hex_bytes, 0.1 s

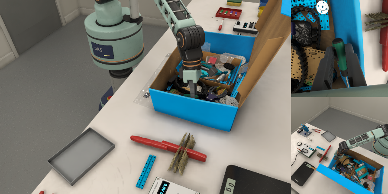R 140 650 711, 7 96 -29, -36 -24 -90, 18. Camera 760, -4 66 75, 100 6 0

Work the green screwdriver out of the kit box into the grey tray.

77D8AE76680A8237A4E3B
